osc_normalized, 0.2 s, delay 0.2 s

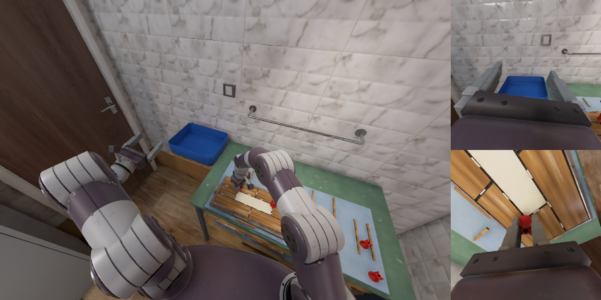R 483 26 89, 0 0 -100, -74 67 0, 25. L 443 431 400, 98 -16 7, -14 -97 -21, 94. Base. Camera 23 18 826, 70 14 -70, 19 -98 0

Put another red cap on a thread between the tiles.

[0.001, 0.000, -0.009, 0.000, 0.000, 0.000, 1.00, 0.000, 0.000, 0.000, 0.000, 0.000, 0.000, -1.00, 0.000, 0.000, 0.000]
